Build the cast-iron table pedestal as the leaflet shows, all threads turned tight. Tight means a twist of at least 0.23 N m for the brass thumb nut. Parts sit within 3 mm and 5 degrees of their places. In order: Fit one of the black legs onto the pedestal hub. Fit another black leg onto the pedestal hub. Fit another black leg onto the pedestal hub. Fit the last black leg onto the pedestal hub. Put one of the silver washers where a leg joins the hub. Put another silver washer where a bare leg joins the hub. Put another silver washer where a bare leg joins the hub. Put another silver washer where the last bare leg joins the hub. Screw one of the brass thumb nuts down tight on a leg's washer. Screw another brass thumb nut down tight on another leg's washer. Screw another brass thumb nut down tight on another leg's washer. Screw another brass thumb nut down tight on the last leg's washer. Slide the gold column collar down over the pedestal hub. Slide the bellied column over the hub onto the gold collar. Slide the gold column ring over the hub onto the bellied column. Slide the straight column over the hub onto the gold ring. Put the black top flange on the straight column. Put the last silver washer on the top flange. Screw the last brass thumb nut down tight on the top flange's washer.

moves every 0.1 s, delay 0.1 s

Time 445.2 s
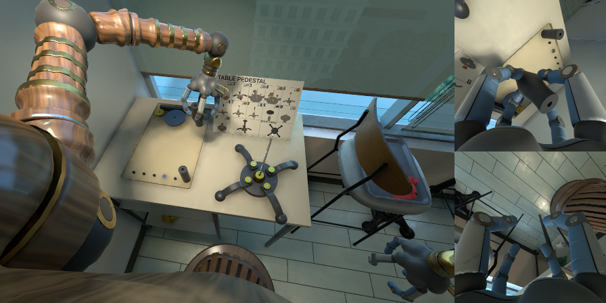C557 R637690259500600500405500531080t500450679i550500679m500550679r450500679e654571168 L469650399468589467510469405048t500534678i535500679m500466678r467499678e407551369

L544461471499486499500e516485503
L542461470499487499500i468501483r529503485e515484502
L540461468499487499500e514482501
L539461466498486499500e514484501
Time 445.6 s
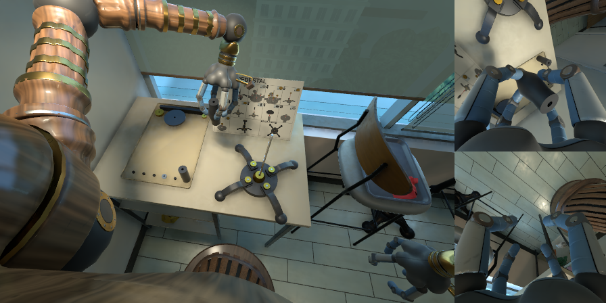C557 R637690259500600500405500531080t500450679i550500679m500550679r450500679e654571168 L488633386477589462528469409048t500534678i535500679m500466678r467500678e413543370

L538462464498486499500e513484500
L536462463498487500500e513483499
L534462460497487500500e512481498
L531462457497487500500m502529484r529503484e509481497
